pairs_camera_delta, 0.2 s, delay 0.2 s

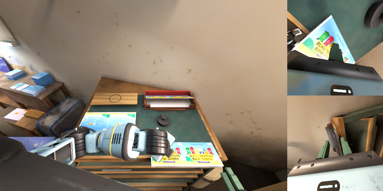R 340 321 456, 1 -55 83, 0 83 55, 36. L 103 251 525, 30 48 82, 65 -74 20, 0. Base. Head 15 41. Camera 1422, 0 -75 -66

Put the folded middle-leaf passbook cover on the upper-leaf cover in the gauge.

R: position x=-76 y=+7 z=+9 rotation rx=+5.1 ry=+0.0 rz=+0.0 | L: position x=-1 y=+2 z=+3 | base forward=+0 left=+0 turn_left=+0.0
